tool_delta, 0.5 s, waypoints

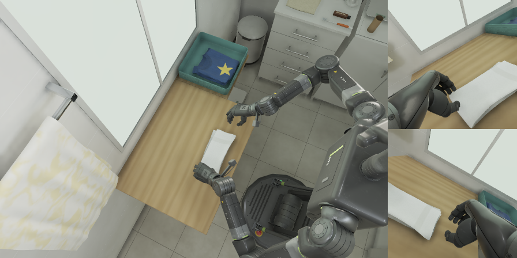R 148 1305 584, -17 97 -16, -90 -9 43, 26, tips 15 26 124, 21 67 125, 4 67 125, -13 67 122, -27 69 109. L 2 1320 346, 5 97 25, 85 9 -53, 24, tips 15 -28 125, 21 -68 125, 4 -67 125, -13 -67 121, -27 -69 109. Base. Camera 1405, -4 92 39, 100 4 0

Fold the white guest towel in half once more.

R552523531505503501488t501510498i500493499m500496500r500498500l500498500 L515495519499501489490t501491498i500505500m500502500r500502500l500502500
